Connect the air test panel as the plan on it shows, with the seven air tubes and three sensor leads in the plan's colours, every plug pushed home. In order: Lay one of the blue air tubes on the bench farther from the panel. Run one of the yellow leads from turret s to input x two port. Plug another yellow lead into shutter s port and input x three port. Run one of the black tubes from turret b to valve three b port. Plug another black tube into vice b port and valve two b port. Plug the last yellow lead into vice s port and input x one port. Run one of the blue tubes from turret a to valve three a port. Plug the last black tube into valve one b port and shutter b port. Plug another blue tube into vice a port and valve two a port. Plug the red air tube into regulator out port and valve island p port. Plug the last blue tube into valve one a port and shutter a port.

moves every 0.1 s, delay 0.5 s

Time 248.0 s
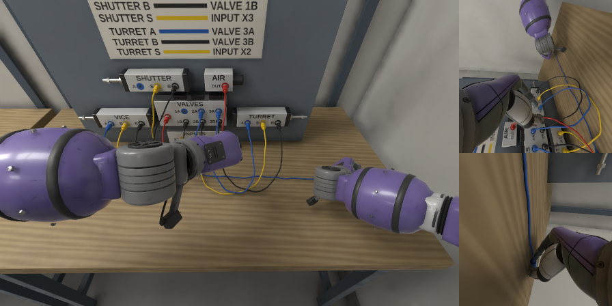C545 R602630347583556494508499600007t514531624i515564626m506544574r490541566e601567273 L497584332489566574404512475009t515470625i515436625m506456574r490460567e405549281 E500545

Rt501507498i502489497m500500499r500500499
Rt502512496i503484494m500500497r500500497
Rt502514495i503483493
Rt501515495m500500497r500500497
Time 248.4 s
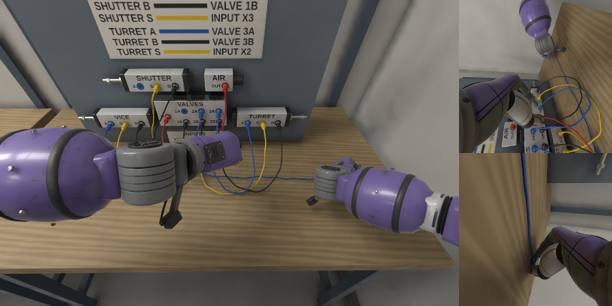C545 R602630347583556494508499600002t515535624i515561627m506544574r490541566e601567273 L497584332489566574404512475009t515470625i515436625m506456574r490460567e405549281 E500545

Ri503484494m500500497r500500497
Rm500500497
Rt502515495m500500497r500500497
hold
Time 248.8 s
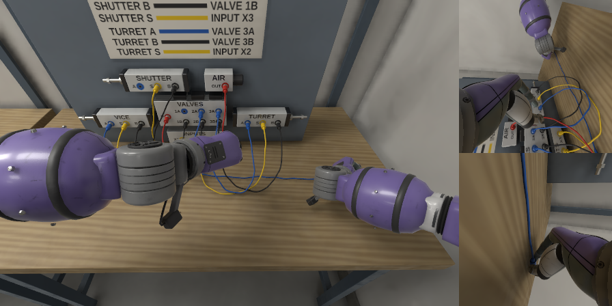C545 R602630347583556494508499600001t515535624i516558626m506544572r490541564e601567273 L497584332489566574404512475009t515470625i515436625m506456574r490460567e405549281 E500545

R501499499m500500497r500501497
R503493499
R505486500m500500497r500501498
R506481500t501510497i501488496m500500497r500501498
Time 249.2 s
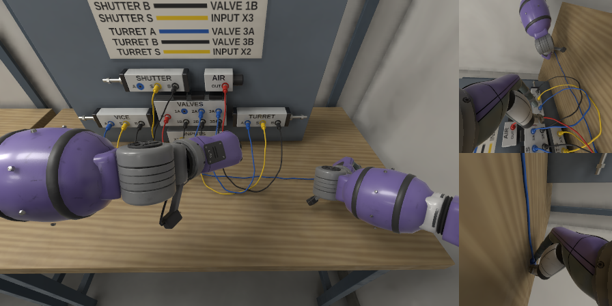C545 R602630347583556494508499600001t515536624i516558626m506544569r490541561e601567273 L497584332489566574404512475009t515470625i515436625m506456574r490460567e405549281 E500545

R507477496t501506499i500492498r500501499
R509473493500499500500
R512473486m500500501r500500501
R514475477t502509497
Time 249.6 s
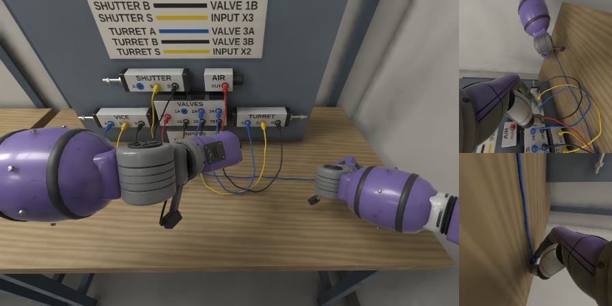C545 R603628347583556494508499600001t515536624i516558626m506544566r490542557e601566272 L497584332489566574404512475009t515470625i515436625m506456574r490460567e405549281 E500545

R515481470500500500500e524482476
R515487464500499500500t502510497i502490497e523482472
R514492460t501511497i502488496m500500499r500501499e521484470
R514494458t501512496i502487495
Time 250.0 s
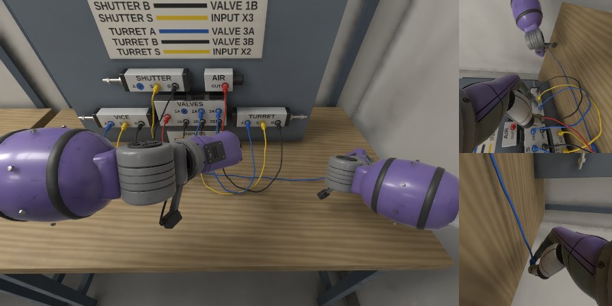C545 R606620346583556494507499600002t515535624i516558626m506545563r490543556e607562270 L497584332489566574404512475009t515470625i515436625m506456574r490460567e405549281 E500545

R514496459t501514495i502485494
R514495458t502515495i503484494
R514495459500499500500
R514495458
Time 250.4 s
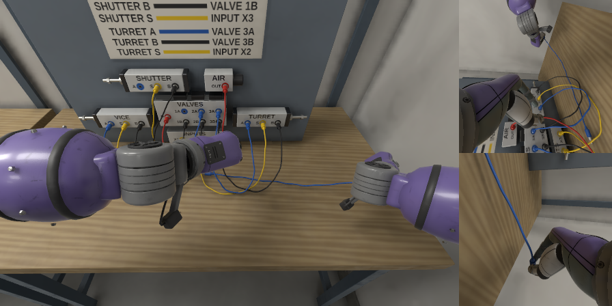C545 R612611332583556496506499600001t516535624i516558626m506545564r490542557e617555260 L497584332489566574404512475009t515470625i515436625m506456574r490460567e405549281 E500545

R514495458t501515495
R513496460t501514495i502486495m500501499
R514495458499500500500t501512496i501488496
R514495459t501508498i501492498
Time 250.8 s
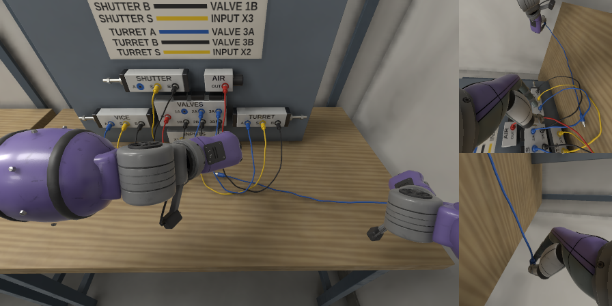C545 R618609314583556496505499600001t515535624i516558626m506545564r490543556e624548246 L497584332489566574404512475009t515470625i515436625m506456574r490460567e405549281 E500545

R513495459t501507498i501492498m500499501
R513496459500499500500r500499501e498472470
R514495458e495472469
R514495458
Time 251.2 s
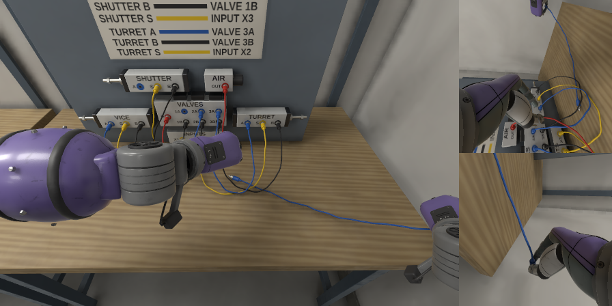C545 R624607297583556497504498600001t515535624i517558626m506545563r490543556e629539232 L497584332489566574404512475009t515470625i515436625m506456574r490460567e405549281 E500545

R513496460
R512496464500499500500
R512496466
R510497470
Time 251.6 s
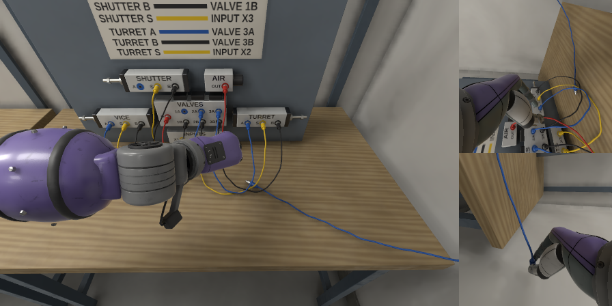C545 R630605279583556498503499600001t515535624i516559626m506544564r490543556e629527219 L497584332489566574404512475009t515470625i515436625m506456574r490460567e405549281 E500545

R508497474
R507498479
R506498483
R505499487499500500500
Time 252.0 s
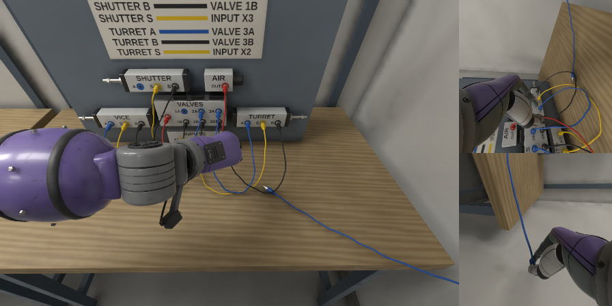C545 R635602263583556499502499600001t515535624i516559626m506544564r490542557e626515208 L497584332489566574404512475009t515470625i515436625m506456574r490460567e405549281 E500545

R503499492
hold
R500500499
hold
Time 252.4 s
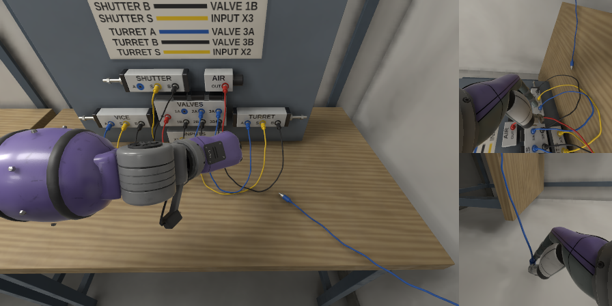C545 R639601253583556499502498600001t515535624i516559626m506544564r490542557e623507203 L497584332489566574404512475009t515470625i515436625m506456574r490460567e405549281 E500545

hold
L507503499500498501500
L516507499501496501500
L524511499501495502500
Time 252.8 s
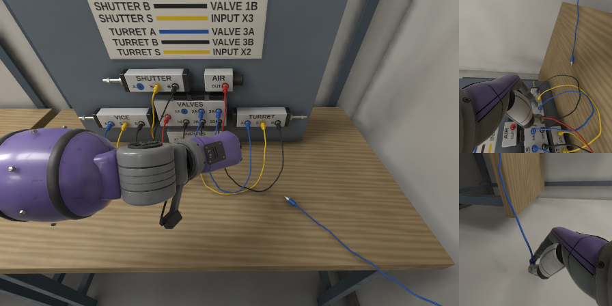C545 R640601250583556499502499600001t515535624i516559626m506544564r490542557e622505202 L497584332489566574404512475009t515470625i515436625m506456574r490460567e405549281 E500545

L527513499501494502500
L533515498501492503500
L537518497501491503500e554519518
L543520497502490503500e562519516
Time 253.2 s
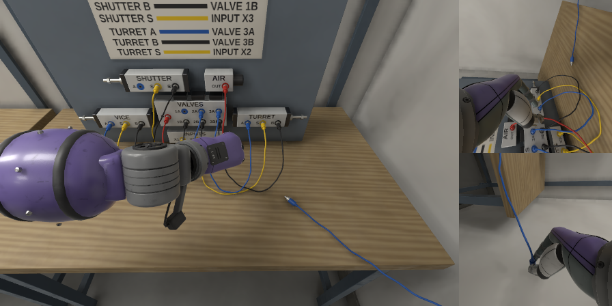C545 R640601249583556499502499600001t515535624i516559626m506544564r490542557e622505202 L499585332487566574404511473009t515470625i515436625m506456574r490460567e406549282 E500545

L546521497502489504500e567520510
L549523497502488504500e572520503
L549523497502488504500e571517496
L548524497502489504500e568522486
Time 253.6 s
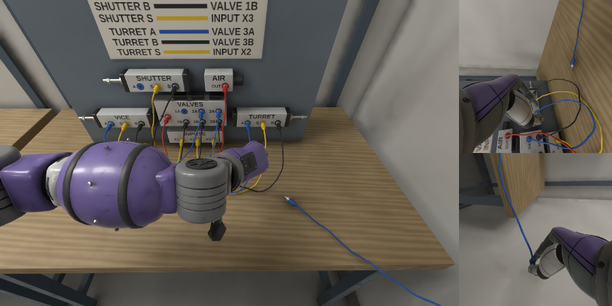C545 R640601249583556499502499600001t515535624i516559626m506544564r490542557e622505202 L509590332479565573407509466009t515470625i515436625m506456574r490460567e421557289 E500545

L544525497502490504500e561529474
L535529498502491503500e550528470
L525532498501493502500e538523471
L514531500501496501500e523519476
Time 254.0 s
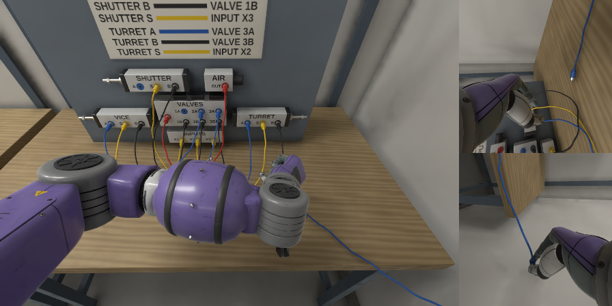C545 R640601249583556499502499600001t515535624i516559626m506544564r490542557e622505202 L530600331462561569414505449009t515470625i515436625m506456574r490460567e449565294 E500545

L507529500501497501500
L502524500
L501519501500499500500
L500511501500500500500
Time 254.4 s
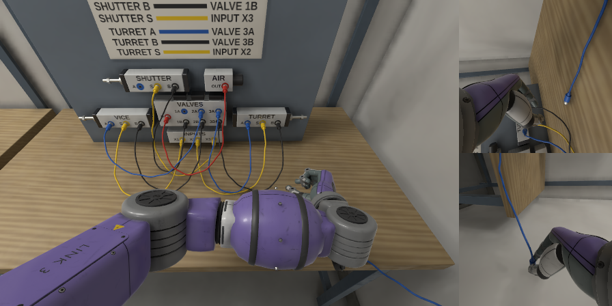C545 R639601249583556499502499600001t515535624i516559626m506544564r490542557e622505202 L546611329449557564423501437009t515470625i515436625m506456574r490460567e475575285 E500545

hold
hold
hold
hold
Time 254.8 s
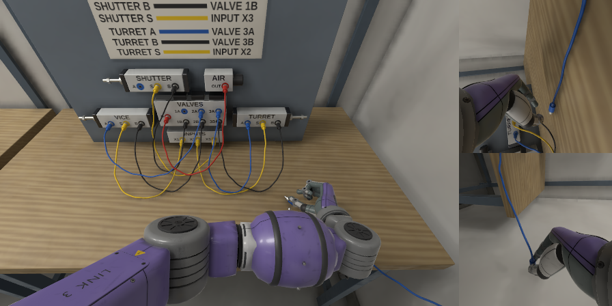C545 R640601249583556499502499600001t515535624i516559626m506544564r490542557e622505202 L549622329445556562426501433009t515470625i515436625m506456574r490460567e484581277 E500545

L499505501
L498510501e499506494
L498513501e499509492
L499512501e500508492
L499510501
